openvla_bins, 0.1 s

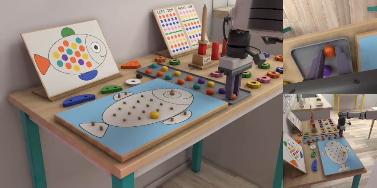R 278 -2 1031, 0 92 40, -73 28 -63, 23. Base. Camera 1200, -1 -92 -40

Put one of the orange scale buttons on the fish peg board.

128 126 127 128 128 128 0 128 128 128
